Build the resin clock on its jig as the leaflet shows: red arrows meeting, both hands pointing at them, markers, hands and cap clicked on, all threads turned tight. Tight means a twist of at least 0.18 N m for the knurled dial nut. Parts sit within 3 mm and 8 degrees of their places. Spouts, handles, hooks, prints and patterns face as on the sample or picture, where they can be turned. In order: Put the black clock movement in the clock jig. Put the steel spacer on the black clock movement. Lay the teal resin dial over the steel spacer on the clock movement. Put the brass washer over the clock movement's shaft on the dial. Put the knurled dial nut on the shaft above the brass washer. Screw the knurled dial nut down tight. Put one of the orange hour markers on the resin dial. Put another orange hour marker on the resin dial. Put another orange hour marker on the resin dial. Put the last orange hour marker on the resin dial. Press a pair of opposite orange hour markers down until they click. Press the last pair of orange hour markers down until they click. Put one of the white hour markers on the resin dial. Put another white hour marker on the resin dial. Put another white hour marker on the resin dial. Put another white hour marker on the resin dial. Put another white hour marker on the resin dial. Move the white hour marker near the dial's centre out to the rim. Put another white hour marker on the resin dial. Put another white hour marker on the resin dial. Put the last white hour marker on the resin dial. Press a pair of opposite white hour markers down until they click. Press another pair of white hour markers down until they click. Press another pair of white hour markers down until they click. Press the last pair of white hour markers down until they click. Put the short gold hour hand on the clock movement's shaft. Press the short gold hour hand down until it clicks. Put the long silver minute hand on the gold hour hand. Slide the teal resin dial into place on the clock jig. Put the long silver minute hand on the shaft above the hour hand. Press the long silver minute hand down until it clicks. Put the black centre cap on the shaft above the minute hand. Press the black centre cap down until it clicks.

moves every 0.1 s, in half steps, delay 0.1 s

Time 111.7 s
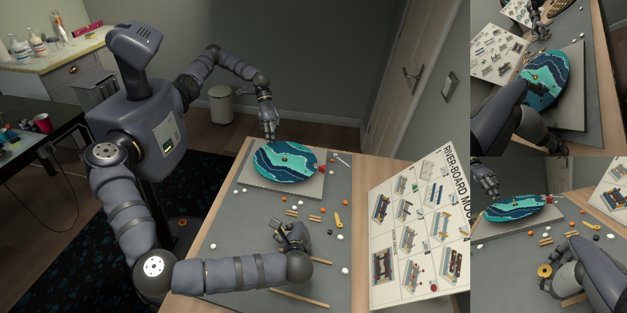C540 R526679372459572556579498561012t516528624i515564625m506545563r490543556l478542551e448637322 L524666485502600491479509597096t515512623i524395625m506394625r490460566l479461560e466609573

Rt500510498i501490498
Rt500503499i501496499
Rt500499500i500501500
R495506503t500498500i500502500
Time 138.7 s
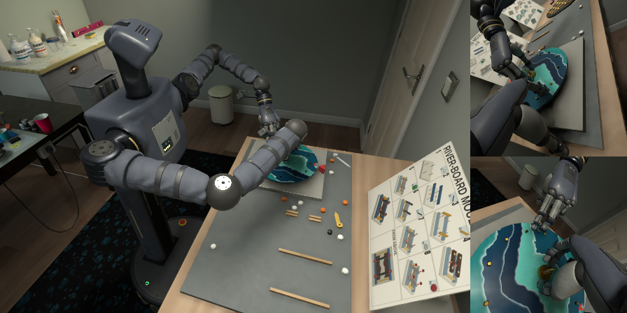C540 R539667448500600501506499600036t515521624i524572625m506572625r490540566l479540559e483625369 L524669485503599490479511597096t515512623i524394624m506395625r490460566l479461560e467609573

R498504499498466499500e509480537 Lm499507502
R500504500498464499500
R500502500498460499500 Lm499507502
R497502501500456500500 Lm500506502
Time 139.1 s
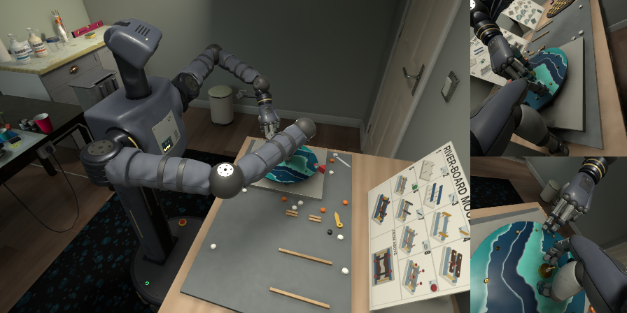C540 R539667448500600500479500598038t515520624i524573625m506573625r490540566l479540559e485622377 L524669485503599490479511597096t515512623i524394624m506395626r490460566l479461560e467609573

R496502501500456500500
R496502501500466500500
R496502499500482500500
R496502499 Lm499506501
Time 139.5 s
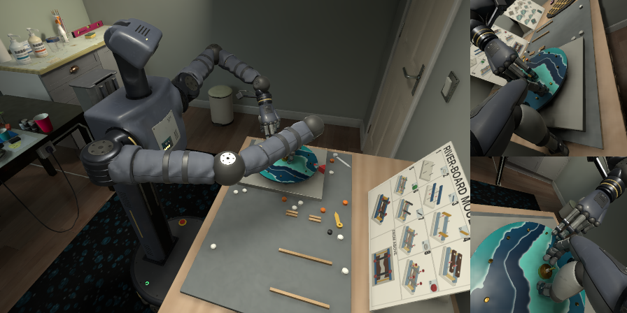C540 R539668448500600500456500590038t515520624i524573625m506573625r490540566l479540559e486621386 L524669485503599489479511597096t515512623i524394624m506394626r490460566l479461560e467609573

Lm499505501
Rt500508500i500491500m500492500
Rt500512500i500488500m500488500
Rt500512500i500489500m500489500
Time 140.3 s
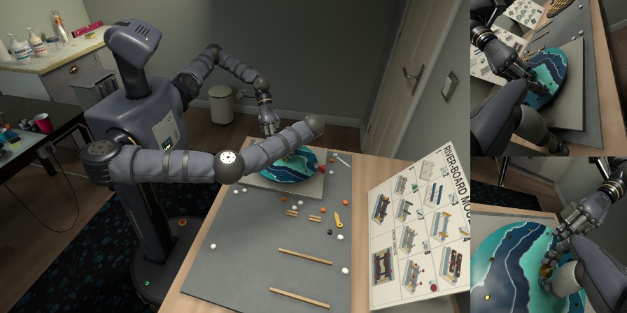C540 R539668448500600500456500590020t515530624i524564625m506565625r490540564l478540557e486621386 L524669485503599490479511597096t515512623i524394624m506395625r490460566l479461560e467609573

Rt501518494i499491497m500490496r500500497l501501498
Rt501518495m500490497l501501498
Rr500500497l500500498 Lm500503501
hold
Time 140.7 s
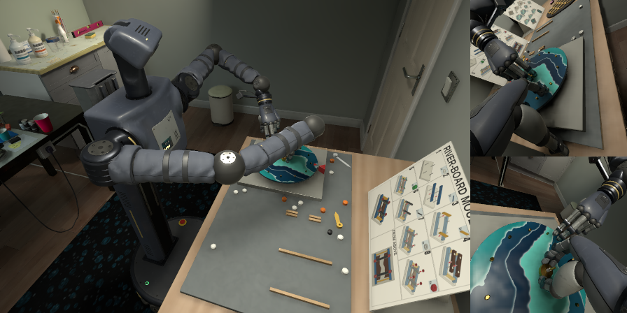C540 R539668448500600500456500590020t515529624i524563625m506565625r490540561l479541554e486621386 L524669485503599490479511597096t515512623i524394624m506394625r490460566l479461560e467609573

Rr500501497l500500498
R497502501498508499500
R498502499498520499500e498496480
R498502499500522500500t501520493i498491498m499490496r500501498l500501498 Lm500503501
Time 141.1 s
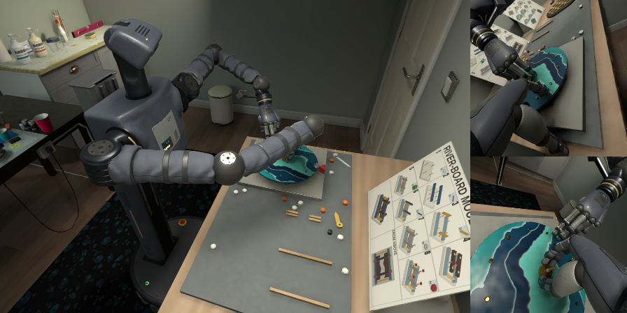C540 R539668448500600499460501592020t515529624i524563625m506564625r490541558l479541553e486621386 L524669485503599490479511597096t515512623i524394624m506394625r490460566l479461560e467609573

Rt502523492i498490497m499488495
Rt504526490i498489496m499487494
R497502501t504526490i498488496m500486494r499501499
Lm500502501
hold
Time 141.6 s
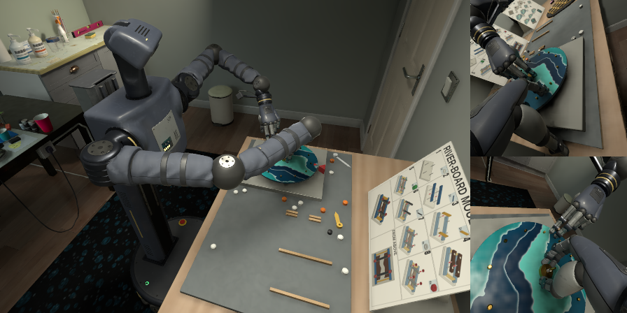C540 R539668448500600500467500594019t513530624i524562625m507565625r490542556l478542551e485621381 L524669485503599490479511597096t515512623i524394624m506394625r490460566l479461560e467609573

R500502500500512500500
R500502500500532500500
R500502500500546500500
R500502500500550500500t506527490m498486494r500501500
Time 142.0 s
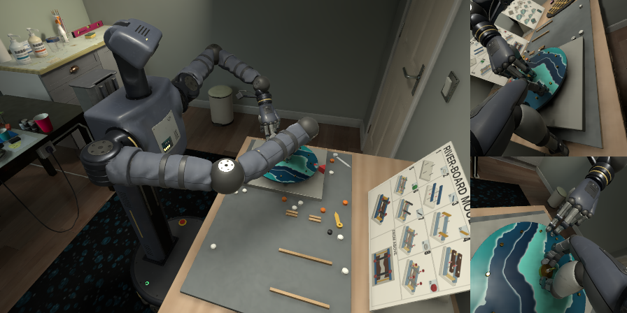C540 R539668448500600500485500599019t512530624i524561625m507565625r490542556l478542551e484621375 L524669485503599490479511597096t515512623i524394624m506394625r490460566l479461560e467609573

R500502500500544500500
R500502500501532498500
R500502500501522498500e498494487
R500502500500518500500t509527490i498490497
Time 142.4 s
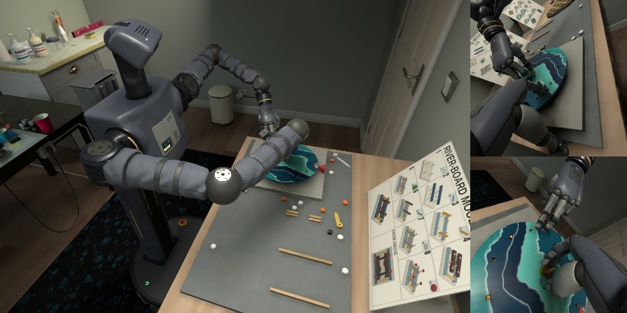C540 R539668448500600500509500600019t511530624i524561625m506565625r490543556l478542551e483620368 L524669485503599490479511597096t515512623i524394624m506394625r490460566l479461560e467609573

R500502500500518500500
R500502500500518500500
R500502500500518500500
R500502500500518500500
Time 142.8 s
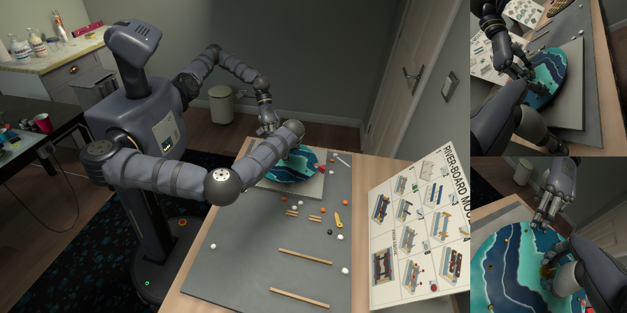C540 R539668448500600500521500598018t511530624i525561625m506565625r490543556l478542551e482618365 L524669485503599490479511597096t515512623i524394624m506394625r490460566l479461560e467609573

R501502498500518500500t511527489i497490496m500485493
R500502500500518500500
R500502500498518499500
R500502500498518499500e499486497
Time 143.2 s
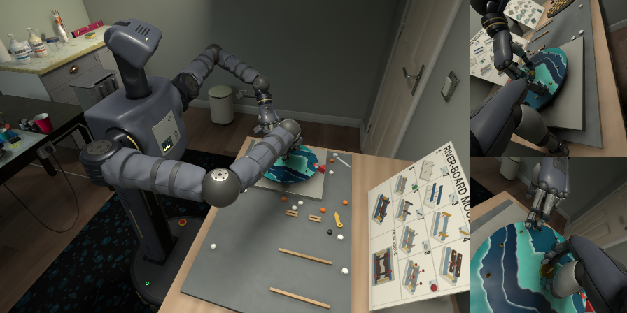C540 R539668448500600500532500595019t513530624i524562625m507565625r490543556l478542551e482617364 L524669485503599490479511597096t515512623i524394624m506393625r490460566l479461560e467609573

R500502500500526500500
R500502500500538500500
R501502498500540500500
R498502499500494500500 L499502502500500500500
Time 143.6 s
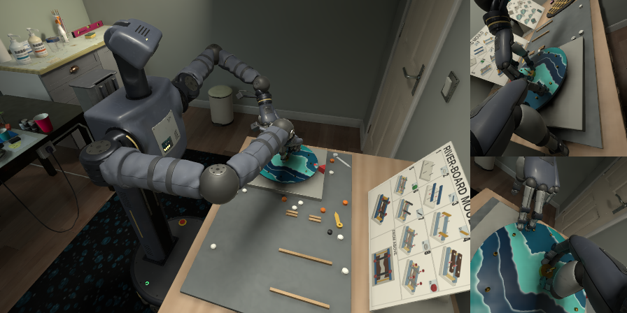C540 R539668448500600500554500584019t512530623i524562625m507566625r490543556l478542551e481611362 L524670485503599490479511597096t515512623i524394624m506393625r490460566l479461560e467609573

hold
Rt510527490 Lm501503501
hold
Lm500501500
Rt507522492i498490497m499488495
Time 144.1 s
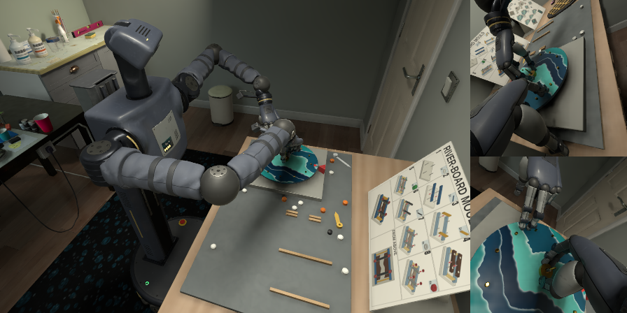C540 R539668448500600500545500589019t515530624i524562625m507565625r490543556l478542551e482613362 L525669485503599489479511597096t515512623i524394624m506395626r490460566l479461560e466609573

Rt503509498i499496499m499495499 L496508501m500501500
Rt500499500i500501500m500501500 L496512501m501500500
Rt500498500i500502500m500502500
Rt501497500i500503500m501503500
Rt501497500i500504500m500504500 Lm500499501
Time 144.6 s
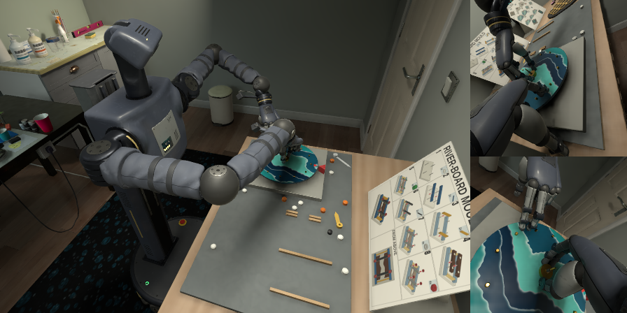C540 R539668448500600500545500589023t513527624i524564625m507567625r490543556l478542551e482613362 L525670485504599488478512597096t515512623i524394624m506395625r490460566l479461560e466609573

Rt501497500i500504500m500504500 L495510503
Rt501497500 Lm500498501
hold
Rt500499500
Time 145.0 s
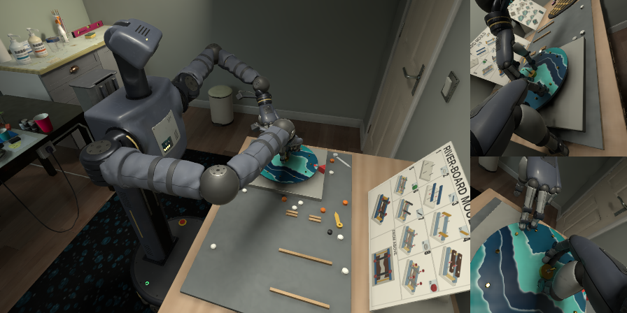C540 R539668448500600500545500589030t515524624i524568625m507571625r490543556l478542551e482613362 L524670485504599488478512597096t515512623i524394624m506395625r490460566l479461560e466608573

hold
hold
R500504500 Lm500499500
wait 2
Rt500501500
Lm500501501
Rt500504500i499496500m499496500r500497510l501497509 Lm500502501
R501504498
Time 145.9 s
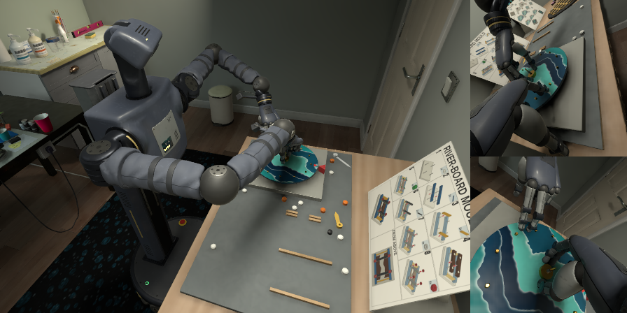C540 R539668448500600500545500589031t515524624i524568625m507571625r490543556l478541551e482613362 L524670485504599488478512597096t515512623i524394624m506392625r490460566l479461560e466609573

R501502496m500495500
Rt500503500i500496500m500496500 Lm500503501
Rt500503500i500501500m500496500
Rt500499500i501500500m499500500
Rt501512497i499494498m500494498r500500499l500501499 Lm500504501
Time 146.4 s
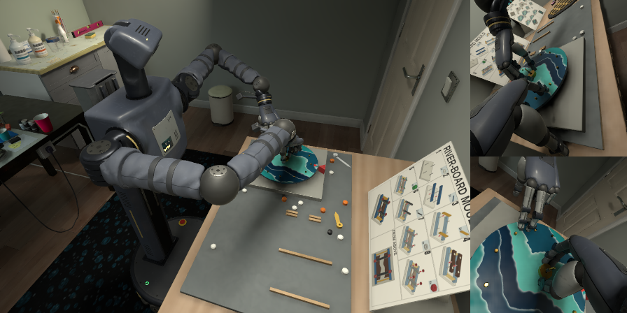C540 R539668448500600500545500589024t515527624i524566625m506566625r490540566l479539560e482613362 L524670485504599488478512597096t515512623i524394624m506392625r490460566l479461560e466609573

R498504499t503526490i498485495m500487494r500500497l500500498
Rt503530489i497484495m500485494l501500497
Rt502525491i498487496m499487495r500500497l501501497 Lm500504501
R498502499500508500500i498487496r500500497l501501497 Lm501505501
R498502499500522500500t503529489i498485495m499485494
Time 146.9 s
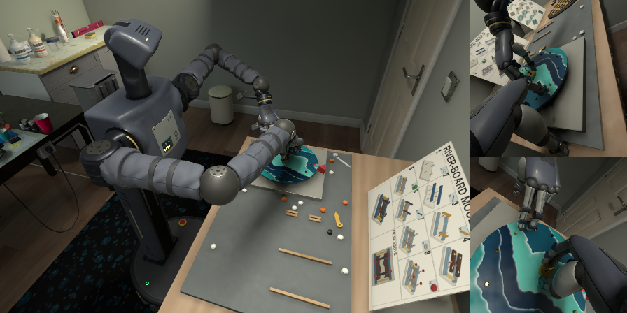C540 R539668448500600500546500589019t515530624i524564625m506565625r490540562l479539556e481613362 L524670485504599488478512597096t515512623i524394624m506392625r490460566l479461560e466609573

R498502499500534500500t503528489i497485495r500500497l500500498 Lm500505502
R500502500500538500500t503525491i497487496m500487495l500500498 Lm500505502
R500502500500540500500t506528488i496485495m500485493r500501497l500500498e501474509
R501502498498540499500t508532486i496484494m499483492r500501497l500501498 Lm501506502
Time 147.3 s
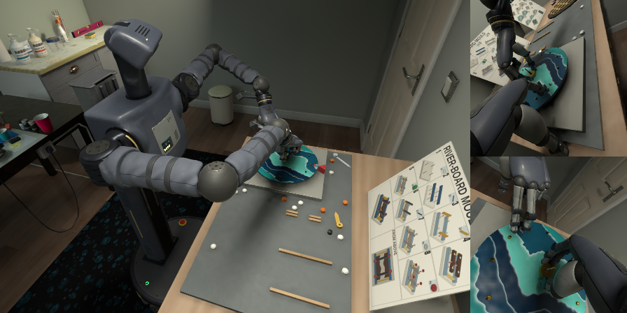C540 R539668448500600501565500576018t511530623i525563625m506565625r490540559l479540554e481607362 L524670485504599488478512597096t515512623i524394624m506392625r490460566l479461560e466609573

R501502498498532499500t510535483i496482493m499480491l500501498
R503502497500518500500t512535484r500501498
R503502497500508500500t514535484l500501499 Lm500507501
Rt515535483r500502499
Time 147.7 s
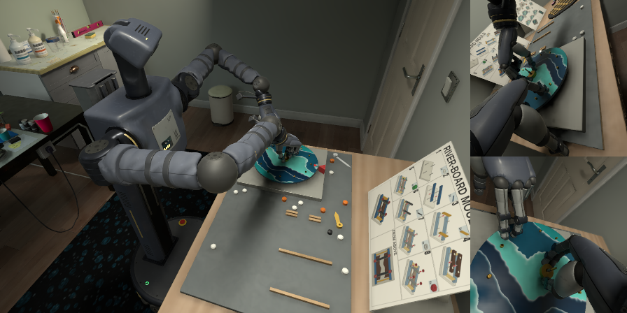C540 R539668448500600501578500563018t508531623i524562625m507565625r490541556l478541551e481604363 L524670485504599488478512597096t515512623i524394624m506392626r490460566l479461560e466608573

hold
R501502496498508499500 Lm500507501
R501502496498522499500t516536483
R501502496500536500500e503490516
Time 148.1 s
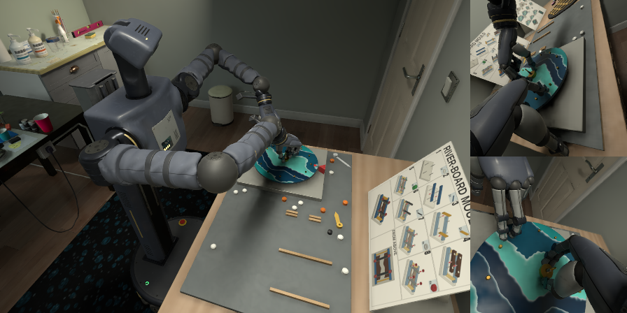C540 R539668448500600500580500559018t509531623i524562625m508565625r490543556l478542551e481603364 L524670485504599488478512597096t515512623i524394624m506393625r490460566l479461560e466608573

R501502496500540500500
R501502498497540501500t517536482m497480490
R501502496497542501500 Lm501508501
R501502496498536499500
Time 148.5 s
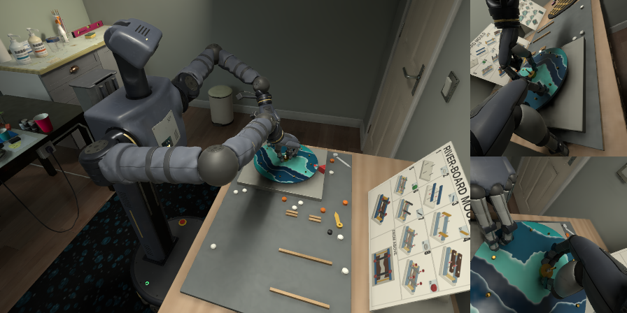C540 R539668448500600500593500536018t509531623i524562625m507565625r490543556l478542551e482601368 L524670485504599488478512597096t515512623i524394624m506393625r490460566l479461560e466609573

Re504514508
Rt519537481i496481492m499482491 Lm501508502
hold
hold
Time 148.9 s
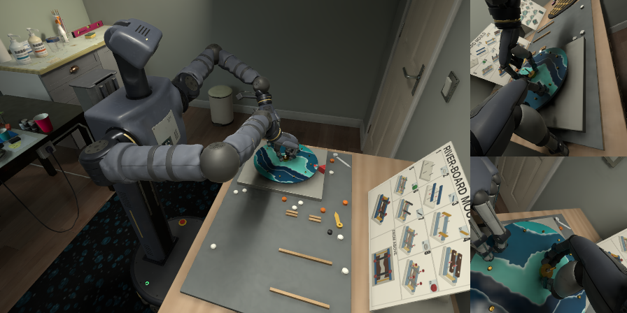C540 R539668448500600500597499525018t510531623i524563625m505564625r490543556l478542551e482602369 L525670485504599488478512597096t515512623i524394624m506394625r490460566l479461560e466609573

R498502499500500500500
hold
L497510503m501505502
Rt520537481i497480492m501483492
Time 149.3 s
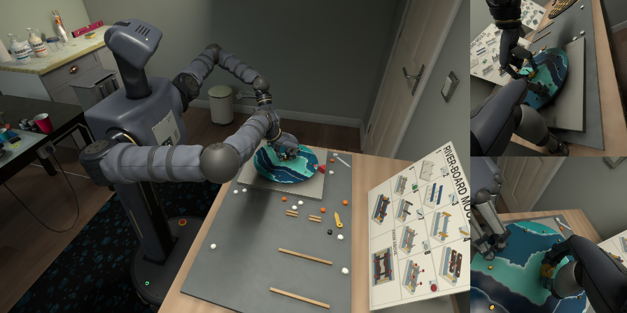C540 R539668449500600501596499527018t510531623i524563625m504564624r490543556l478542551e482602369 L525670485504599488478513597096t515512623i524394624m507395625r490460566l479461560e466609573

R498502499500500500500 Lm500504501
hold
Lm500504501
Lm500503501
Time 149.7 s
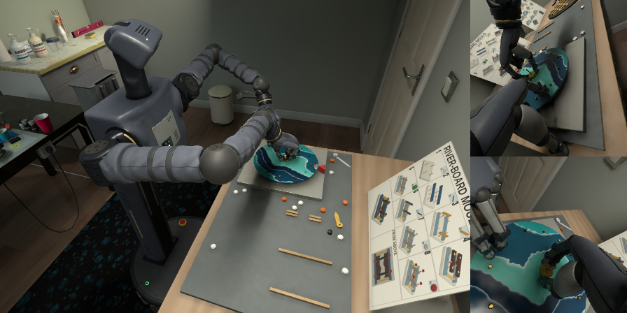C540 R539668448501600501596499528018t511531623i524563625m506564625r490543556l478542551e482602368 L525670485504599488478513597096t515512623i524394624m507396625r490460566l479461560e466609573

Rt514528488i497484494m499486494
Rt506510497i499495498m500495498 Lm499502501
Rt500499500i500501500m500501500
Rt501498500i500502500m500502500 Lm499502501
Rt502497500i500503500m500502500 Lm499502501
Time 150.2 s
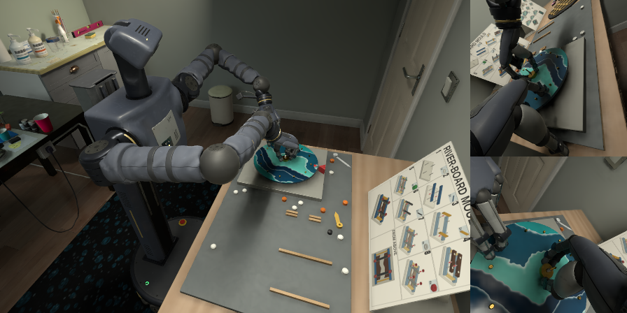C540 R539668449500600501596499527022t509529623i525565625m506567625r490543556l478542551e482602368 L525670485504599488479513597096t515512623i524394624m506395625r490460566l479461560e466609573

Rt502496500i500504500m500503500 Lm499501501
Rt504494501i499506500m500505500r500498504l500499504
Rt503496501i499503500m501505500r500499504l500499503
Rt503498501r500498507l501498506
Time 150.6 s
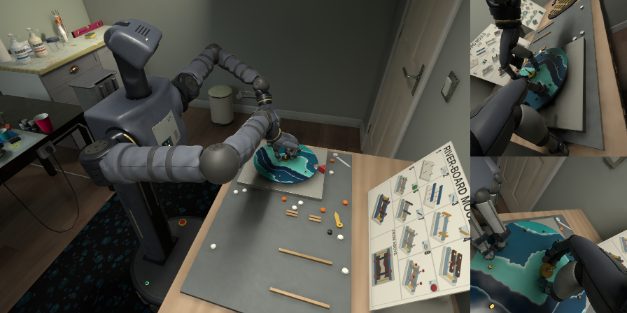C540 R539668448501600501596499527031t512524624i524570625m506571625r490542558l478541553e482602368 L524670485504599488479513597096t515512623i524394624m506395625r490460566l479461560e466609573

Rm500499500l500500503
Rt502500500m500497500r500500503l500500503 Lm500500501
Rt503500500r500500502l500500502
Rm500499500r500500502
